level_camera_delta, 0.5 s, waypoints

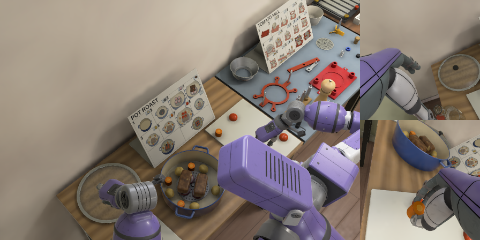R 333 1372 846, 1 100 0, -97 1 -23, 23, tips 15 28 124, 24 66 126, 6 66 125, -10 41 57. L -182 1029 452, 0 100 0, 81 0 -59, 96, tips 15 12 123, 23 -106 124, 6 -106 125, -10 -40 67. Base. Camera 2196, -1 81 58, 100 1 0

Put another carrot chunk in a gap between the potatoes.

R447466474500491501486t501508498i500495499m500496498r500500500 Lt500500500i499500500m500500500r500500500 B500500500
